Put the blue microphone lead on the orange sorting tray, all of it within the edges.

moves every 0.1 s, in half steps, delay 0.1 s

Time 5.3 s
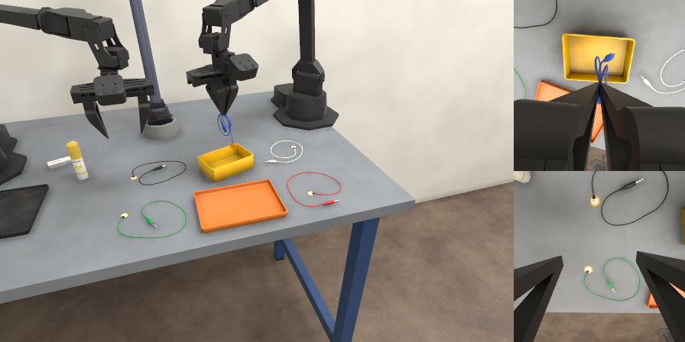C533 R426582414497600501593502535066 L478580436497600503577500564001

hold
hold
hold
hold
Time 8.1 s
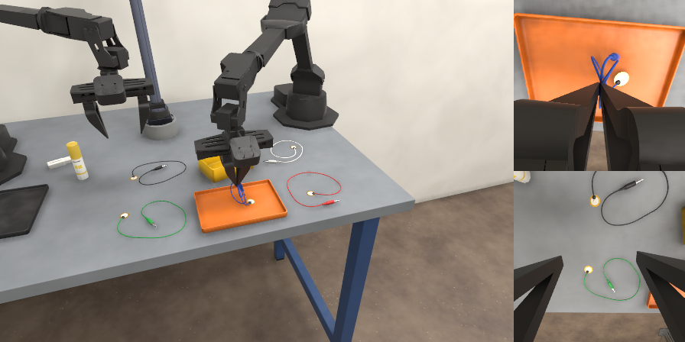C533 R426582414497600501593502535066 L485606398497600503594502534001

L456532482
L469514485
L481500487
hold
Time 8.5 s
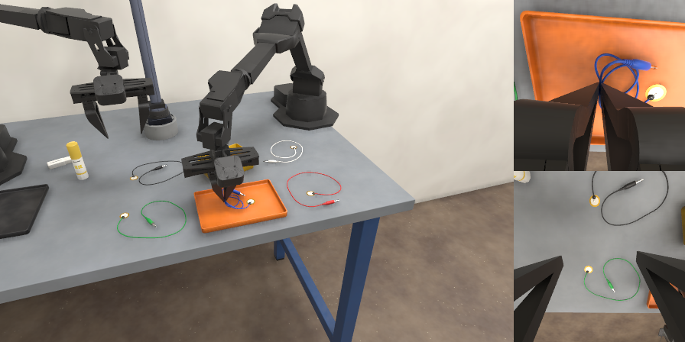C533 R426582414497600501593502535066 L479614397497600503594502534001

hold
hold
hold
hold
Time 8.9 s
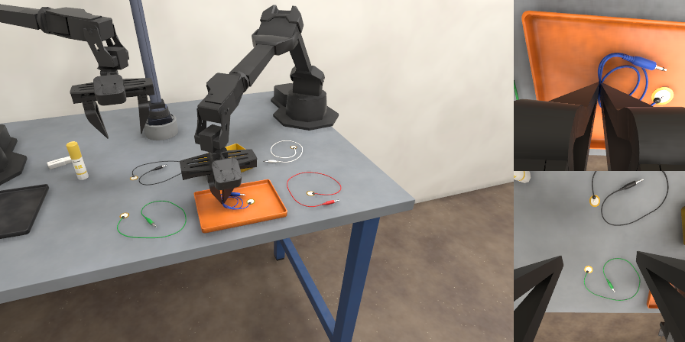C533 R426582414497600501593502535066 L478615397497600503594502534001

hold
L494484490495500504525
hold
hold
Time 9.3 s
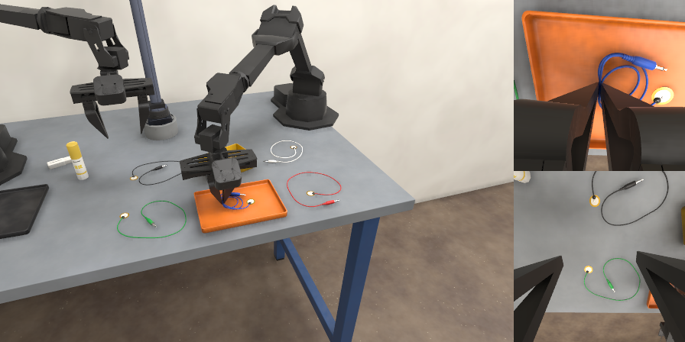C533 R426582414497600501593502535066 L478615397497600503594502534011

hold
L497484490496500501500
hold
L497480490
L498458491
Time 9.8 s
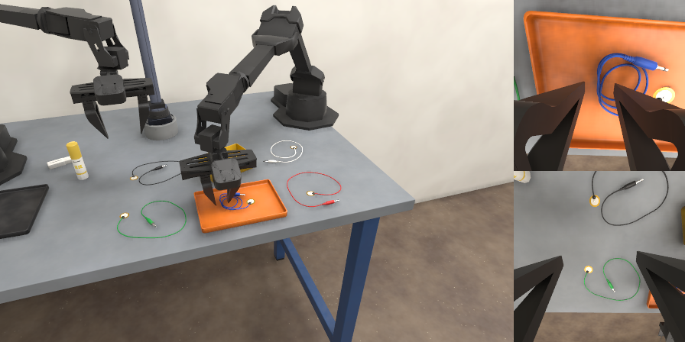C533 R426582414497600501593502535066 L478615397497600503594502534026

L502432496
L506398508
L511364517
L516334528
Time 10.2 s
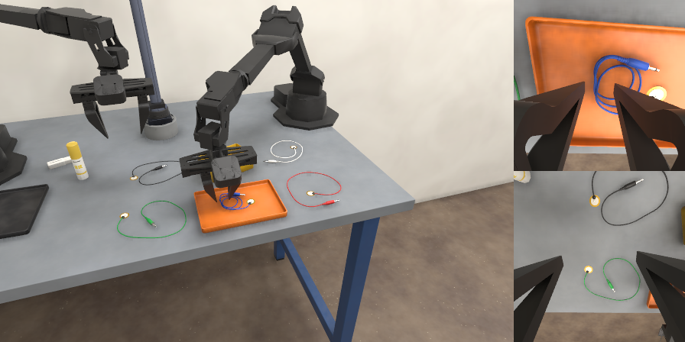C533 R426582414498600501593502535066 L479612398498600505594500534026

L522334542
L523358546
L520384539
L514418525
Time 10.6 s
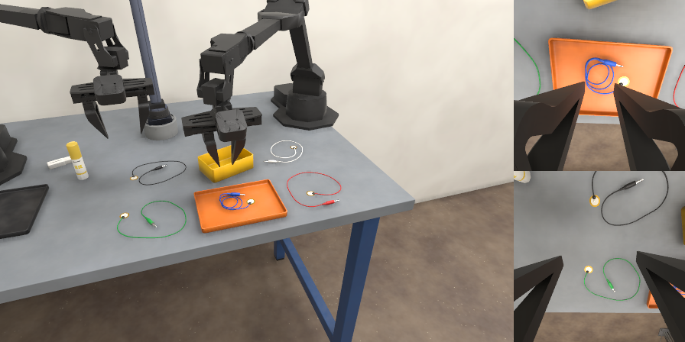C533 R426582414498600501593502535066 L482590405497600504594501534026

hold
hold
L503464503
hold
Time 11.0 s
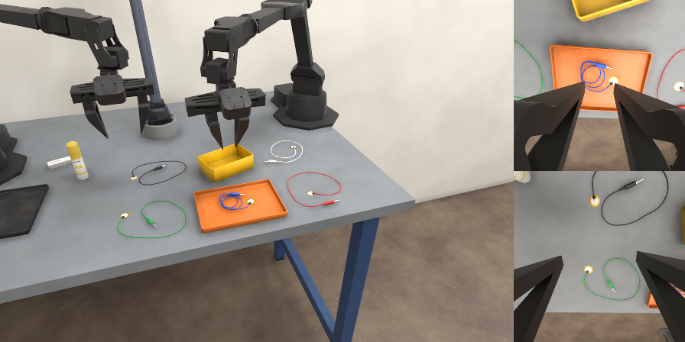C533 R426582414498600501593502535066 L483586407497600504594501534026

hold
hold
hold
hold
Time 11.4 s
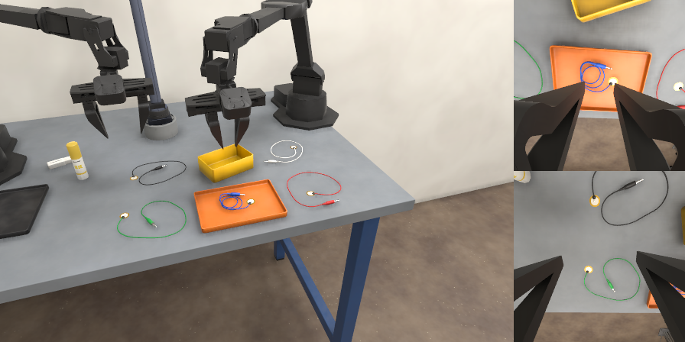C533 R426582414498600501593502535066 L483586407498600504594501534026

hold
hold
hold
hold
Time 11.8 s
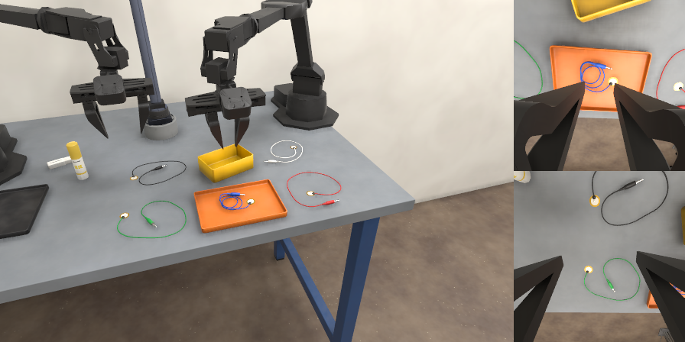C533 R426582414498600501593502535066 L483586407498600504594501534026

done
